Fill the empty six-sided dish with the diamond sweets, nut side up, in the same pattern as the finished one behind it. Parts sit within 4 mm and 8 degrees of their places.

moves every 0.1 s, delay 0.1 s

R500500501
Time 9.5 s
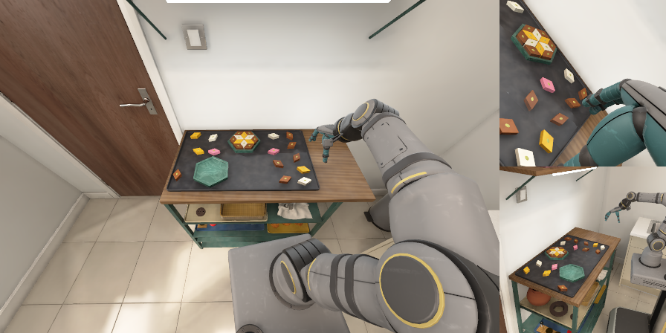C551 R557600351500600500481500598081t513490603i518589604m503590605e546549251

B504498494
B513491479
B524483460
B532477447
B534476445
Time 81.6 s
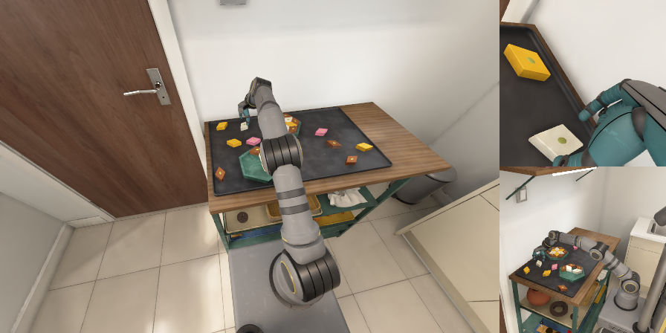C550 R494618419500600500451500587030t513510604i513569605m506537562e518571320

R500514500t500503500i500495500
Rt500503500i500495500
Rt500504500i500495500
Rt500504500i500495500
Rt500504500i500495500
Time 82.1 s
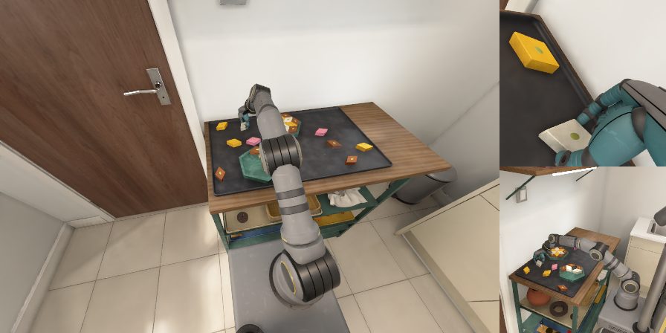C550 R494623419500600500452500588022t513515604i513562605m506537562e518572320

Rt500504500i500497500
R501499500t500503499i500496499
R501494500t500505499i501494498m500500498
R501487499t500504499m500500497
R501476494500502500500t500506499i501494499
R502468486500505500500m500500497
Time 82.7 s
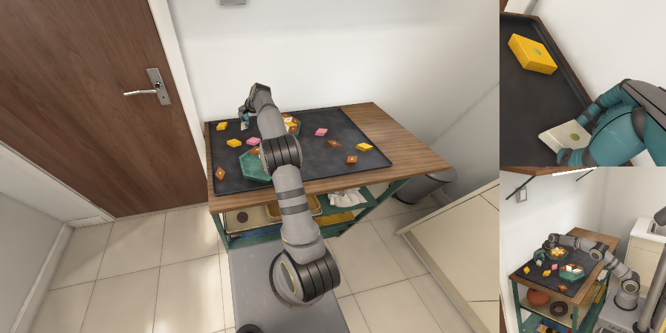C550 R494622419500600500452500588018t513517604i513559605m506537560e518571320

R504470468500512500500m500500497e491463462
R508478449500519500500e489451442
R511488430500526500500
R514494417500531500500
R515498412500532500500
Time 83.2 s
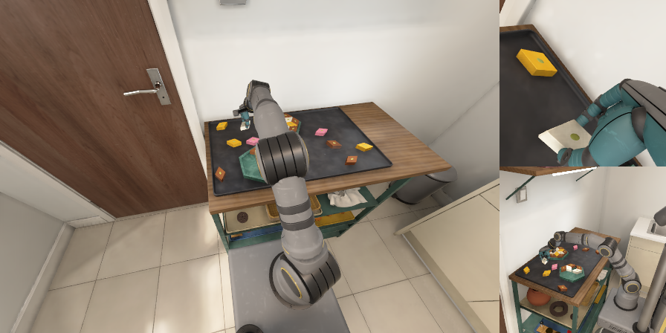C550 R496613404500600500470500596018t513517604i513559605m506537557e515558305

R515500411499532501500
R514502416499531501500
R513504421498530501500
R511504433499526500500
R510502445501522499500
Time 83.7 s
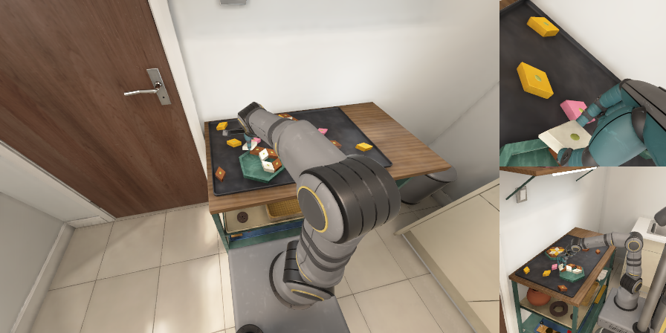C550 R501613371499600499511501599018t513517604i513559605m506537557e528545277

R507502462502516499500
R505505476501511499500
R503505488
hold
R501502499
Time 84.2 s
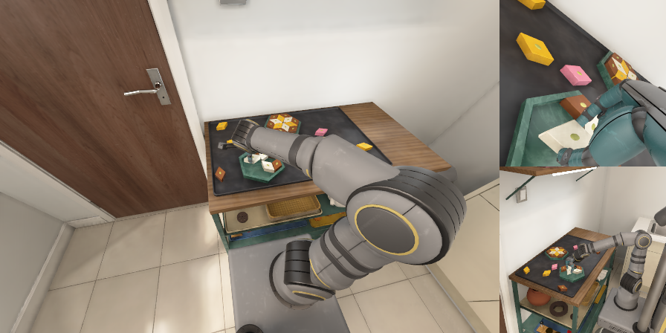C550 R503615359500600500528500596018t513517604i513559605m506537557e543545273

hold
hold
Rt501506499m500501499
hold
hold
hold
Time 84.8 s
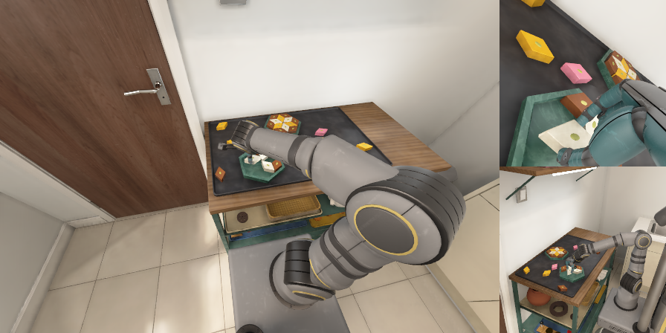C550 R503615358500600500529500596018t513517604i513559605m506537556e543545273

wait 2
R500502502
R500503502
R501506502
R501507501
R501508501
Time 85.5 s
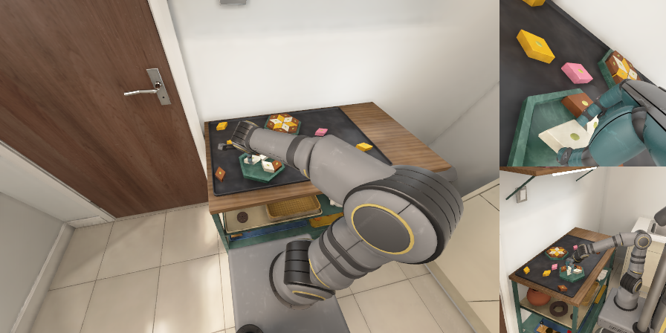C550 R503616359500600500529500596018t513518604i513559605m506538556e542545273

R500508501
R500509500
R500510500
R501509500
R501507501
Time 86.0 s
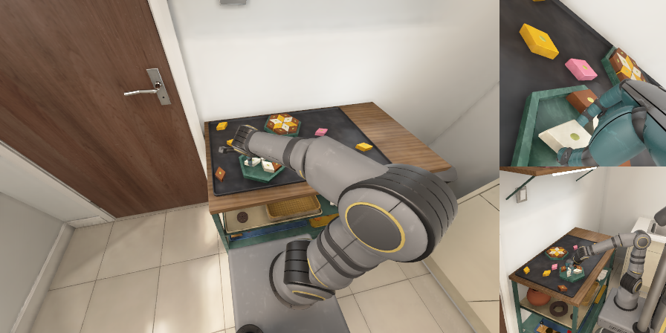C550 R503619359500600500529500596018t513518604i513559605m506538556e540544273

hold
R500502501
hold
hold
hold
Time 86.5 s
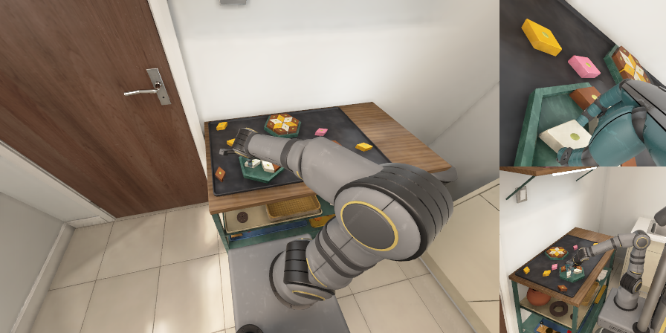C550 R503621359500600500529500596018t513517604i513559605m506538556e539544273

Rt501503500i500497500
R500500500500500501500t500499500i500499500
Ri500501500
Rt500498500i500502500
Rt500498500i500502500
R501499500t500497500i500503500
R501494501t500492500i500509500m500499502
R502487502500501499500t500490500i500512500m500499504
R509481506500506499500m500500505
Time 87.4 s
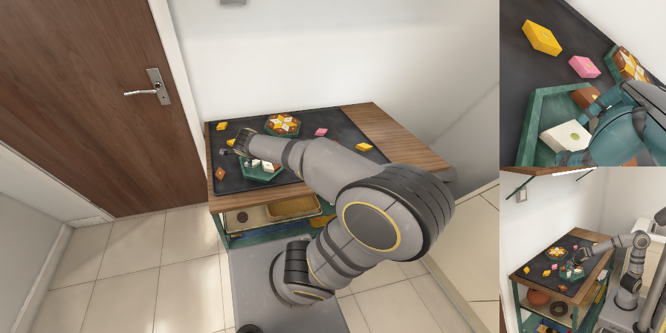C550 R503621359499600500529500596025t513513604i513564606m506537556e540544273

R520478512500512499500m500500504
R538483520500523500500m499500503
R554490527500532500500
R570496530500541500500
R582499531500547500500
